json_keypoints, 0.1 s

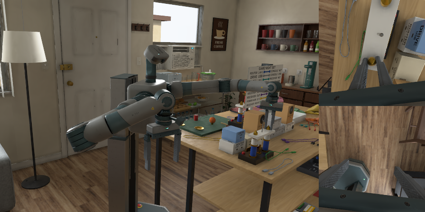R 285 -545 233, 0 0 -100, -63 -78 0, 128. L 764 238 193, 0 0 -100, -97 22 0, 23. Base. Camera 535 -1494 712, -26 93 -24, 96 28 3
{"right": {"points": [285.0, -544.0, 353.3, 331.7, -487.0, 233.1, 238.6, -602.0, 233.4]}, "left": {"points": [764.6, 237.7, 312.9, 743.6, 242.9, 193.0, 785.2, 233.4, 192.9]}, "base": [0.0, 0.0, 0.000]}

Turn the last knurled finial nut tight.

{"right": {"points": [285.1, -543.9, 353.1, 331.8, -487.1, 232.9, 238.6, -602.1, 233.4]}, "left": {"points": [764.7, 237.8, 313.0, 754.2, 250.5, 193.0, 775.2, 225.2, 193.0]}, "base": [0.0, 0.1, 0.000]}
